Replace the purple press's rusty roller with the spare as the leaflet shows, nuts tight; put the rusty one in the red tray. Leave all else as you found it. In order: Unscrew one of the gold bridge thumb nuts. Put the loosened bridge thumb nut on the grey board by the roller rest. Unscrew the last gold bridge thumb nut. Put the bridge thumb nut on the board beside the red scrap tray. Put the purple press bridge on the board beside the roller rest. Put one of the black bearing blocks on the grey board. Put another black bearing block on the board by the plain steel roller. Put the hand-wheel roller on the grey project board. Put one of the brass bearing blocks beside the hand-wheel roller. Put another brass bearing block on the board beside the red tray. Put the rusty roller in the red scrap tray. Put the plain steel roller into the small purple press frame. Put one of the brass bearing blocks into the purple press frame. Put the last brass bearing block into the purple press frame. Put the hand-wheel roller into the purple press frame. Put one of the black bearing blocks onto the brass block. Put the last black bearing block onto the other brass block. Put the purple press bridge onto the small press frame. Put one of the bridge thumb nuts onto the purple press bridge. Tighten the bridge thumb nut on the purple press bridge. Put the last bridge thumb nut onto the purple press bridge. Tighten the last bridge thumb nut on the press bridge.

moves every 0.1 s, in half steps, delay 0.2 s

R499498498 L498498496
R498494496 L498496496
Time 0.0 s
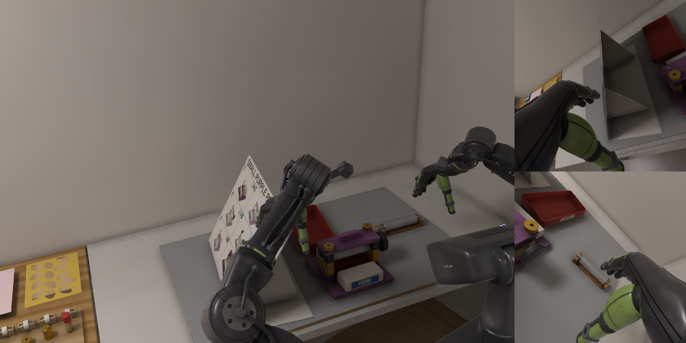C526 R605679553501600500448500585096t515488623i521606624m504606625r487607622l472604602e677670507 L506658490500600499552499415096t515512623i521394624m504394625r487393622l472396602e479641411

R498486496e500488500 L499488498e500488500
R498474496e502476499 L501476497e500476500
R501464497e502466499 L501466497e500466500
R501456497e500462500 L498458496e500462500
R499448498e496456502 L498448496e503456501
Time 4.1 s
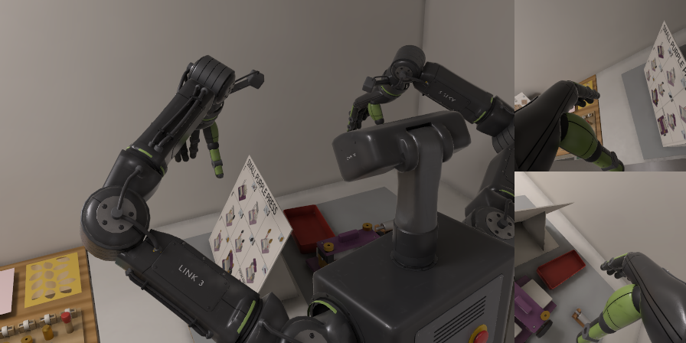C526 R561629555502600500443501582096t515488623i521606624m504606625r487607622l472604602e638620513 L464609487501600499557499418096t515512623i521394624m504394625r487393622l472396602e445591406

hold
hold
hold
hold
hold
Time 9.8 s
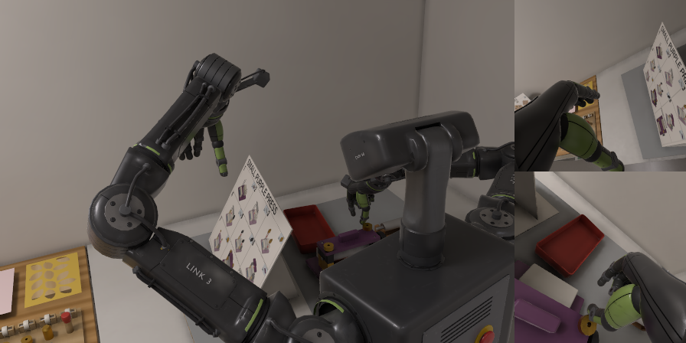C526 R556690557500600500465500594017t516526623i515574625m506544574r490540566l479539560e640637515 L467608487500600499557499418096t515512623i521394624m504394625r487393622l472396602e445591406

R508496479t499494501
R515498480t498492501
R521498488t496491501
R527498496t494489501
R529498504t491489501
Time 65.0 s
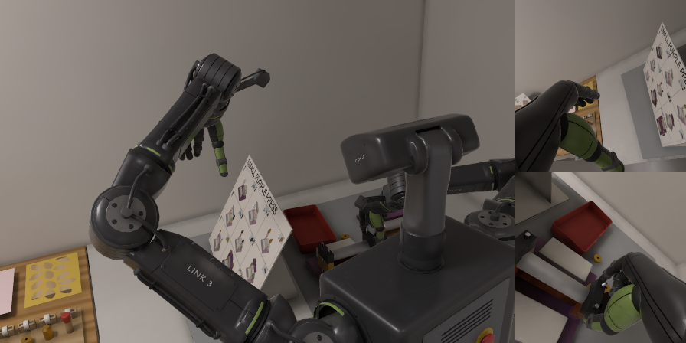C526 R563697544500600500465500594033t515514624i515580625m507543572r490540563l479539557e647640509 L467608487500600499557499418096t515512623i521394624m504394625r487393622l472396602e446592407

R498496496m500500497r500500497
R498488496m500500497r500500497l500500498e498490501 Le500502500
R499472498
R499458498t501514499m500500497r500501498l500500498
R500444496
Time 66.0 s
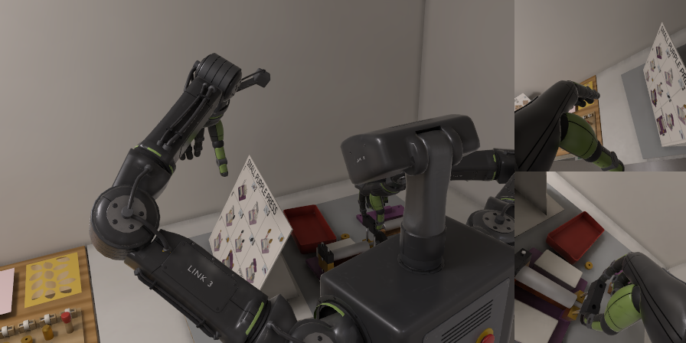C526 R562684545500600500465500594033t515514624i515579625m507544564r490541557l479540552e647637509 L467608487500600499557499418096t515512623i521394624m504394625r487393622l472396602e446592407

R481522591
R482536590
R483548587e457504527
R483552585e453502526
R482552584e447514529
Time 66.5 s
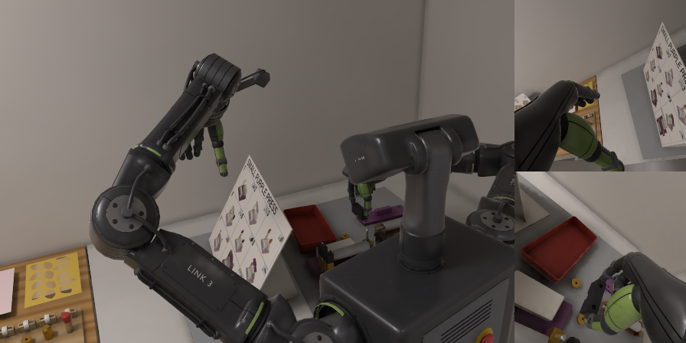C526 R558688567500600499465501594033t515514624i515579625m507545563r490542556l478542551e638637516 L467608487500600499557499418096t515512623i521394624m504394625r487393622l472396602e446592407

R483552583e442520527
R484556585e436522528
R483556583e430526524
R485546571
R489536556
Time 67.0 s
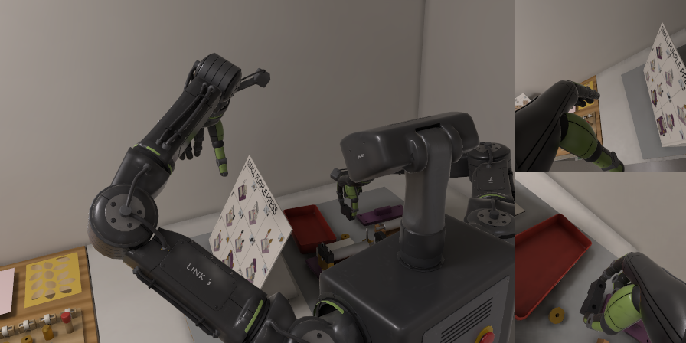C526 R554703591500600499465501594033t515514624i515579625m507545563r490542556l478542551e623640523 L467608487500600499557499418096t515512623i521394624m504394625r487393622l472396602e446591406

R495530531
R497524508
R499514498
R501506497t501510499i501490499r500501500
R499502498t500504500i500497500
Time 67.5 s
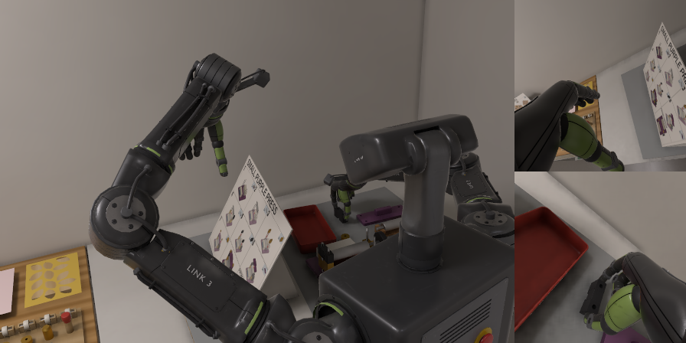C526 R552714604500600499465501594033t515514624i515579625m507545563r490542556l478542551e611646526 L467608487500600499557499418096t515512623i521394624m504394625r487393622l472396602e446592406

R498502496t500499500i500501500r500499500
Rt500497500i500503500r500499500
Rt500495500i500504500
Rt500496500
Rm500499502r500500502l500499501
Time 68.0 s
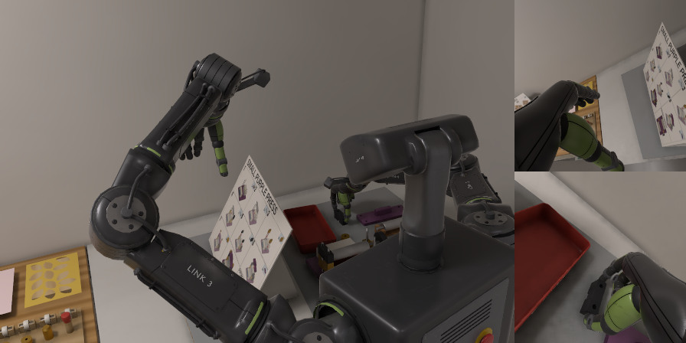C526 R552715604500600500465500594036t515512625i515582625m507545563r490542556l478542551e610647526 L467608487500600499557499418096t515512623i521394624m504394625r487393622l472396602e446592406

R501494497m500499506r500500504l500498503
R501478497r500499503l501498506
R497458495t500501500m500500506r500499506
R495452480t500501500m500500506r500500504
R491456462r500500504l500500502
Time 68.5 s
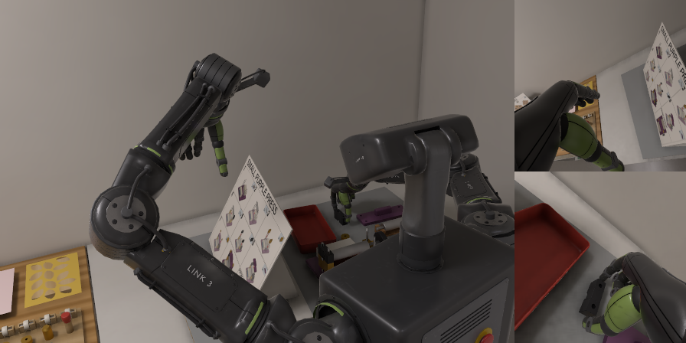C526 R552714604500600500465500594041t515508625i515584625m507544568r490541559l478540554e611646526 L467608487500600499557499418096t515512623i521394624m504394625r487393622l472396602e446592406

R485456439l500500502
R478456420r500500502
R476456412r500500502l500500502
R476454410
R476454410r500499501
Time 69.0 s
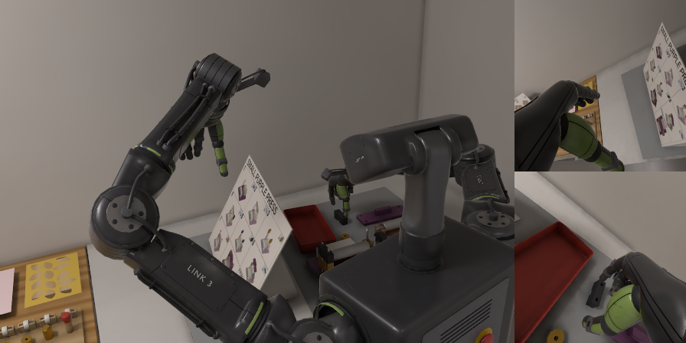C526 R548702592500600500465500594040t515509625i515584625m507544574r490541565l479539558e619640525 L467608487500600499557499418096t515512623i521394624m504394625r487393622l472396602e446592406

R476454410
R475456408
R475456408e497478499
R476466405e494478501
R475474404e482482504
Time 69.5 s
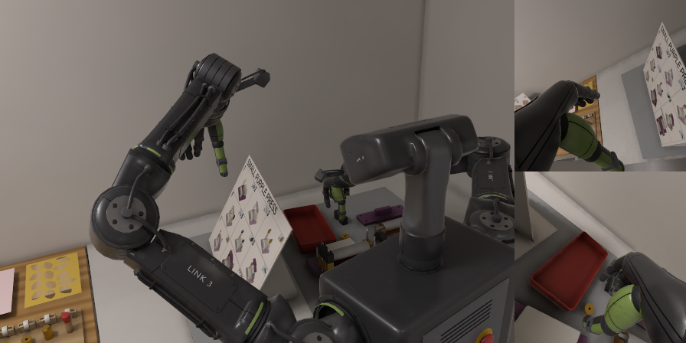C526 R541690568500600501465499594040t515509625i515584625m507544574r490540566l478539560e624635523 L467608487500600499557499418096t515512623i521394624m504394625r487393622l472396602e446592407

R474482402
R472488403
R475496414
R481502432
R488516455
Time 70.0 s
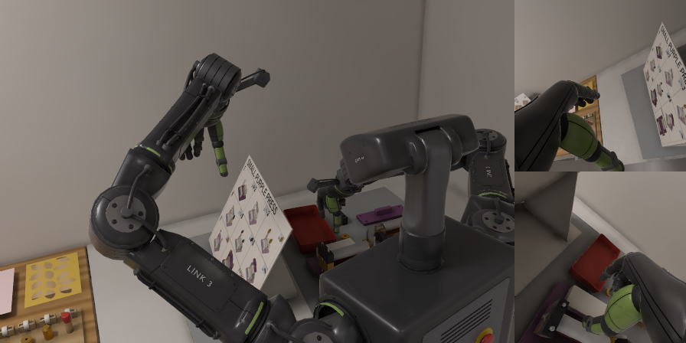C526 R534684542499600501466499594040t515509625i515584625m507544574r490540566l478539560e620631524 L467608487500600499557499418096t515512623i521394624m504394625r487393622l472396602e446592407

R495526476
R499518489
hold
hold
R499498498
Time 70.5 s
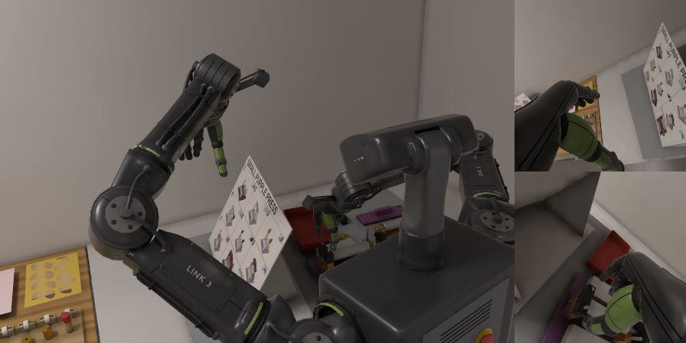C526 R531688532500600500465500594040t515509625i515584625m507544574r490540566l478539560e615632525 L467608487500600499557499418096t515512623i521394624m504394625r487393622l472396602e446592407

R499500498
R499514498
R500526500
R501534502
R500534500t500505500i500494500
R499524498t500501500i500498500
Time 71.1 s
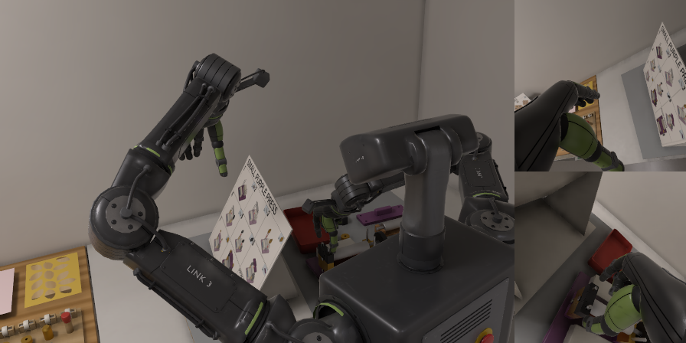C526 R531691532500600500465500594040t515509625i515584625m507544574r490540566l478539560e614633526 L467608487500600499557499418096t515512623i521394624m504394625r487393622l472396602e446592407

R501514497t501506500i501494500m500500499r500500499l501500499
Rt500504500i500495500m500500501r499500500l501500500
R501500497t500499500
Rt500503500i500496500m499500500
Rt501508499i501491499m500500497r500501498l500500498
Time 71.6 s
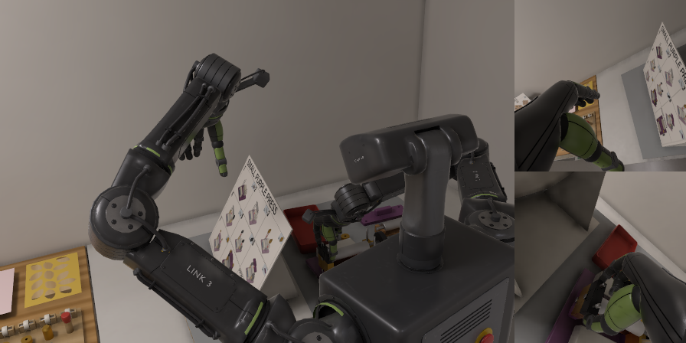C526 R531697532500600500465500594035t515512625i515580626m507544574r490540566l479539559e614636526 L467608487500600499557499418096t515512623i521394624m504394625r487393622l472396602e446592407

Rt501514498i502488498r501500497
Rm500500497l501500497
Rt500514498i501486498m500500497r500500497
R501494497m500500497r500500497l501500498
R501488497m500500497l500500498
R501472497t501513499m500500497r500500497l500500498
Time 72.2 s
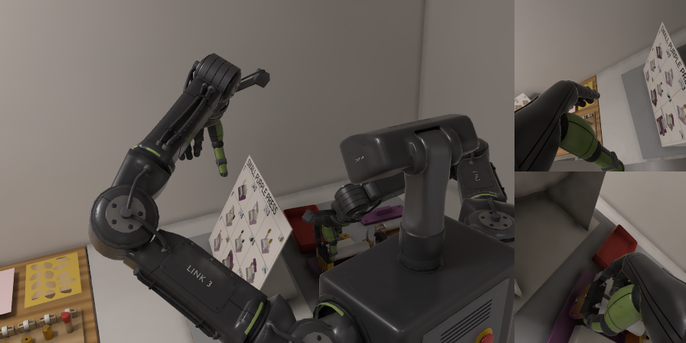C526 R531697532500600500465500594033t515513624i516579625m506544570r490540563l479539557e614636526 L467608487500600499557499418096t515512623i521394624m504394625r487393622l472396602e446592407

R501458497
R501444497m500500497r500500497l500501498e500468496
R503440501
R510454513m500500497r500501498l500501498
R519472531
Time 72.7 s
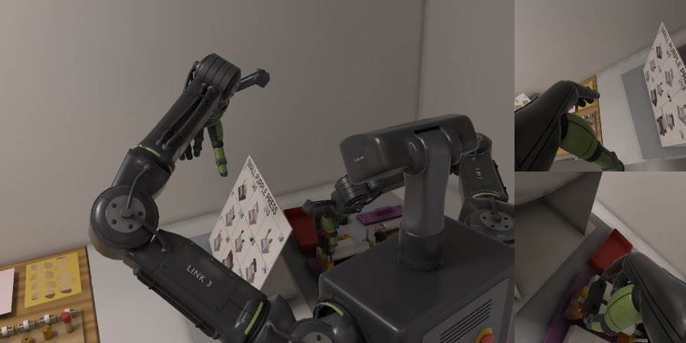C526 R531689532500600500465500594033t515513624i515579625m506544566r491540559l479540554e615632525 L467608487500600499557499418096t515512623i521394624m504394625r487393622l472396602e446592406

R535488556
R550498578m500501499r499501499l500501499
R557504588
R559508587
R553526581r500502499
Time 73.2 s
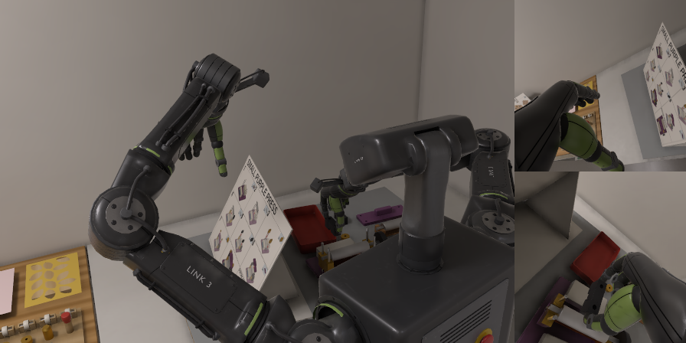C526 R538683544500600500465500594033t515513624i515579625m506544563r490541557l479541552e624631522 L467608487500600499557499418096t515512623i521394624m504394625r487393622l472396602e446592407

R547546573
R543560568
R543566568e511514495
R542568566
R541566565
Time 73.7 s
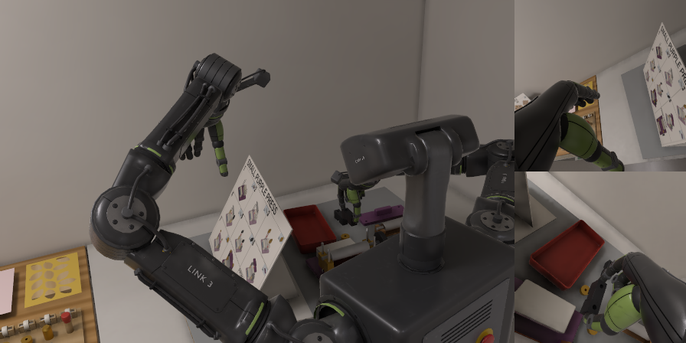C526 R553693567500600499465501594034t515513624i515579625m506545563r490543556l478542551e634637518 L467608487500600499557499418096t515512623i521394624m504394625r487393622l472396602e446592407

R537560556
R527548545
R514536525
R504526505
R500514496
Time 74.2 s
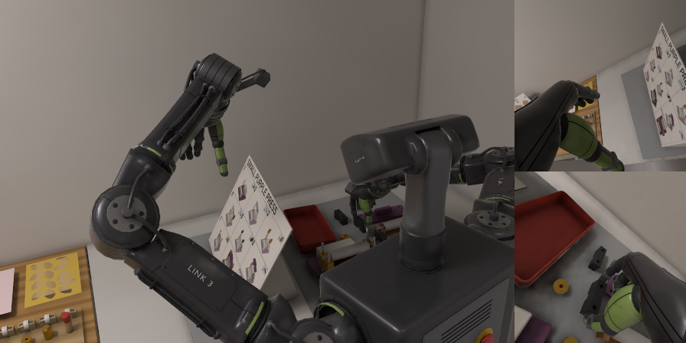C526 R564710583500600499465501594034t515513624i515579625m506545563r490543556l478542551e633641519 L467608487500600499557499418096t515512623i521394624m504394625r487393622l472396602e446592407

R498506496t500510499i501489499
R498502496t500503500i500496500
R499502498t500499500i500501500
Rt500497500i500503500
Rt500496500i500505500
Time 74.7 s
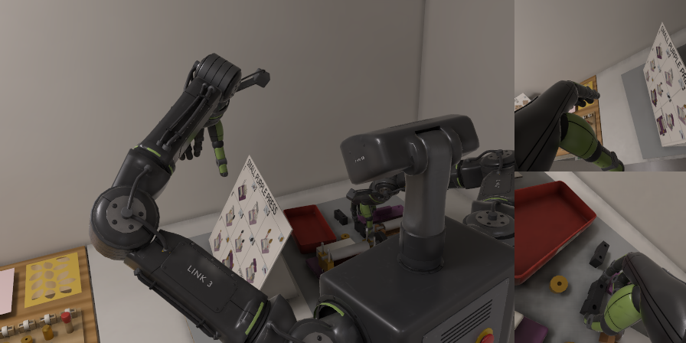C526 R564715584500600500465500594034t515513624i515579625m506545563r490543556l478542551e632643519 L467608487500600499557499418096t515512623i521394624m504394625r487393622l472396602e446592406

hold
Rm500499502r500499502l500499501
R498494496m500499506r500498504l501498503
R500476496r500499503l501498506
R499456494t500506500i500494500m500500510r500498508l501498507
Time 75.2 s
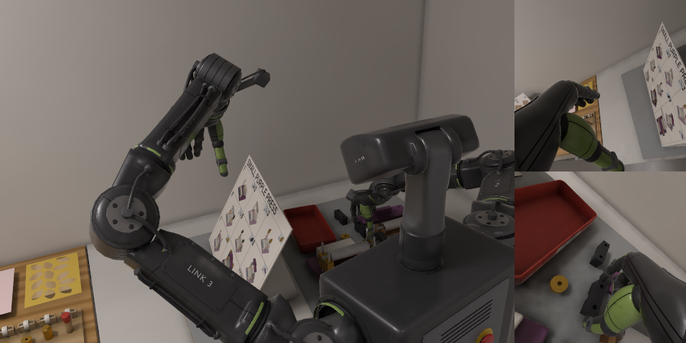C526 R564716585500600500465500594041t515508624i515584625m506545563r490543556l478542551e632643519 L467608487500600499557499418096t515512623i521394624m504394625r487393622l472396602e446592407

R496444482502500499500t500512500i500488500m500500507r500499507
R494438468503500496500i500488500l500500503
R489432452504500494500t500510500i500495500
R485428441503500492500t500502500i500496500
R484428437503500492500t500502500
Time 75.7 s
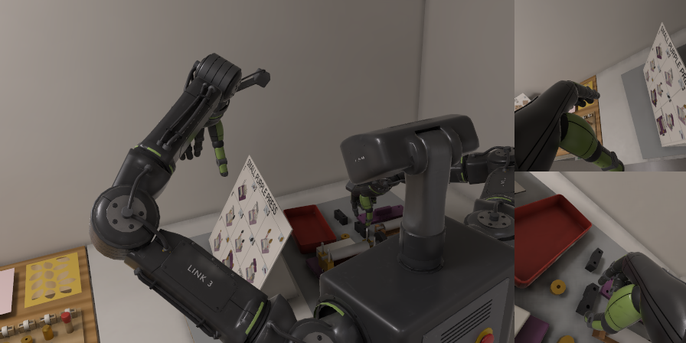C526 R564705581501600501465499594027t515517625i515575625m506544574r490540566l479539559e635640517 L467608487500600499557499418096t515512623i521394624m504394625r487393622l472396602e446592406

R483430435505500491500i500497500
R481446425505500491500t501506499i501492499m500500498r500500498l500500499
R478462415504500489500t500502500i500497500m499500500r499500500l501500500e489478505
R477476407506500489500i500501500m500500501r500500501l501500500
R477486407506500489500m500500501r500500501l500500501
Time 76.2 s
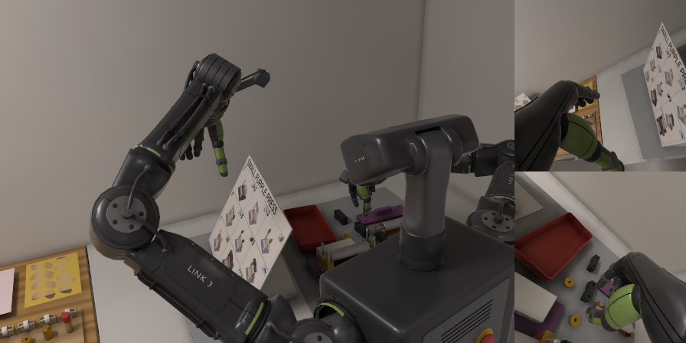C526 R559687564508600506465498594019t515522624i515570625m506544574r490540566l479539559e638635516 L467608487500600499557499418096t515512623i521394624m504394625r487393622l472396602e446592407

R479496422504500489500
R485504439504500489500
R489518459
R493528477
R498518490
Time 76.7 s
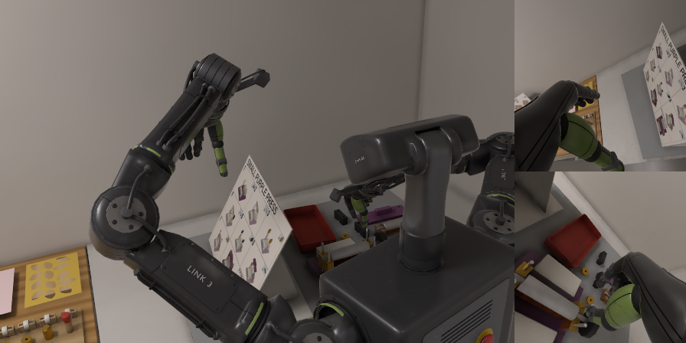C526 R554684543517598511465496594019t515523625i515570625m506544574r490540566l478539560e631632519 L467608487500600499557499418096t515512623i521394624m504394625r487393622l472396602e446592407

R500504496
hold
hold
R498526496
R498554496
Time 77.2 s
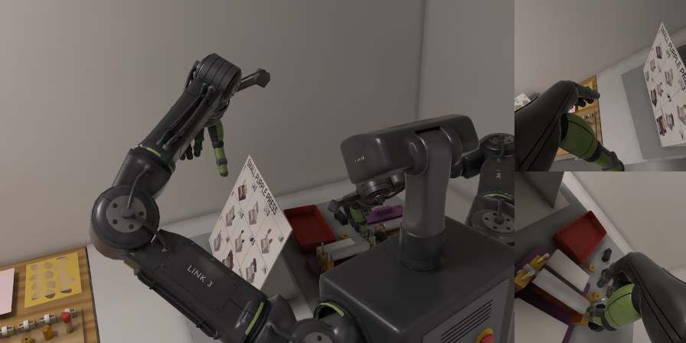C526 R553688541518598511465496594019t515523625i515571625m506544574r490540566l478539560e629633520 L467608487500600499557499418096t515512623i521394624m504394625r487393622l472396602e446592407

R500564496
R500562496t500507500i500494500
R500542496t500503500i500497500
R500520496t501509498i501492498m500500499r500500499l501500498
Rt500501500i500499500m500500501r499500500l501500500
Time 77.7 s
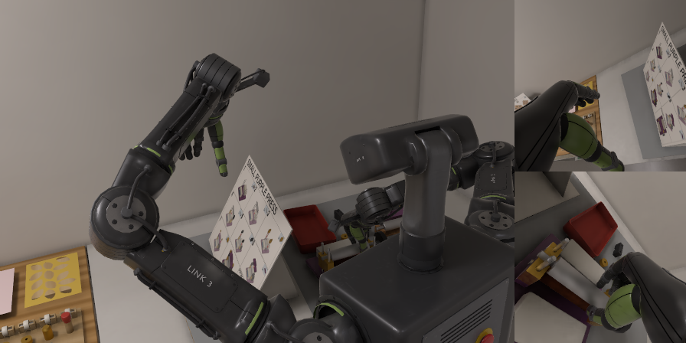C526 R553703540519598510465497594015t515526625i515568625m506544574r490540566l478539560e627638521 L467608487500600499557499418096t515512623i521394624m504394625r487393622l472396602e446592407

Rt501508498i501492498m500500499r500500499l500500499
Rt501514496i502485496m500500497r500500497l500500498
R499498498t502519494i503480494
Rm500500497r500500497l501501497
Rm500500497r500500497
Rm500500497l501501498
Rm500500497r500500497l500500498
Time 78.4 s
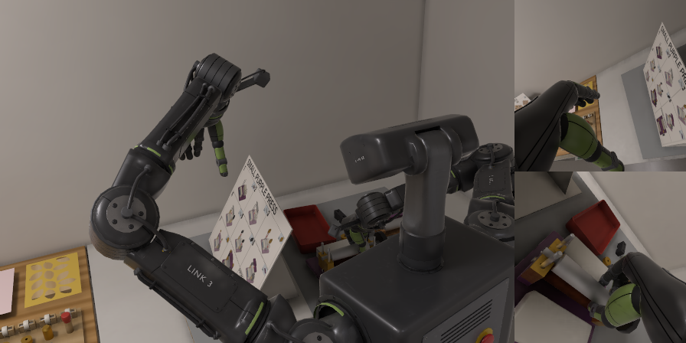C526 R553704540519598511465496594009t516530624i516565625m506544571r490540563l479539557e627639522 L467608487500600499557499418096t515512623i521394624m504394625r487393622l472396602e446592407

Rm500500497l500500498
Rm500500497r500501497l500500498
hold
Rm500500497r500501498l500501498
R498494496
hold
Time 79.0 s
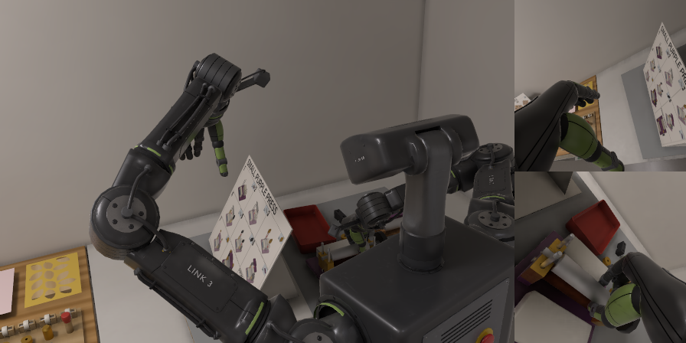C526 R553704540518598511465496594009t516530624i516565625m506544565r490541558l479540553e627639522 L467608487500600499557499418096t515512623i521394624m504394625r487393622l472396602e446592407

Rm500501499r500501499l500501499
R499496498
R499494498
R499490498r499501499e498488501
R499480498
R499464498
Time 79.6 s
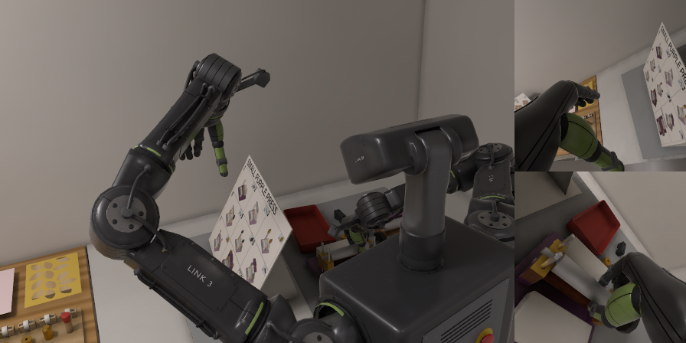C526 R553704540518598511465497594009t516530624i516565625m506545562r490542556l478542551e627639522 L467608487500600499557499418096t515512623i521394624m504394625r487393622l472396602e446592407

R500448496
R500432496
R500424496
R498426496
R505440502
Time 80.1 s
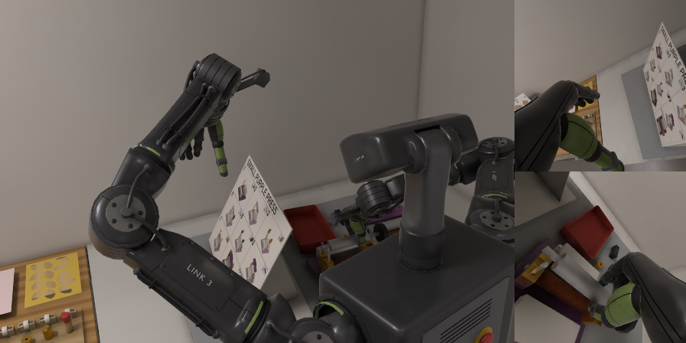C526 R553695540518598511465496594010t516530624i516565625m506545562r490543556l478542551e628635521 L467608487500600499557499418096t515512623i521394624m504394625r487393622l472396602e446591406

R519462507
R541480516501500497500
R565490527
R584496534503500496500
R589498535503500496500
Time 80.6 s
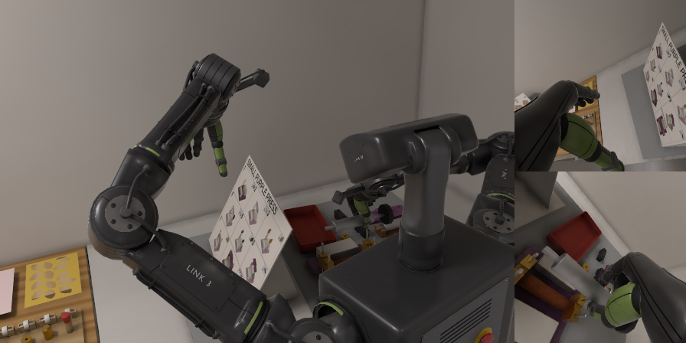C526 R557683542519598511465497594010t516530624i516565625m506545562r490543556l478542551e634632518 L467608487500600499557499418096t515512623i521394624m504394625r487393622l472396602e446591406

R589498535502500495500
R588496536502500495500
R583496536503500496500
R582498534503500496500
R567502526503500496500
